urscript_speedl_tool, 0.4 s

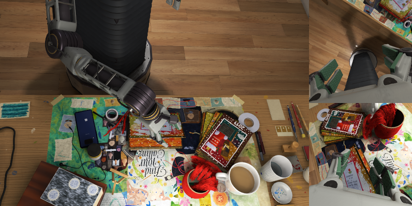R 153 921 379, 49 86 -10, -58 24 -78, 66. L 181 683 796, 0 100 0, -66 0 -75, 112. Camera 1028, 10 88 47, 99 -11 0

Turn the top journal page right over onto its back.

speedl(in_tool([-0.001, -0.021, -0.027, -0.06, 0.01, -0.11]), a=5) # right
rq_move(106) # right
speedl(in_tool([0.000, 0.000, 0.000, 0.00, 0.00, 0.00]), a=5) # left
rq_move(0) # left
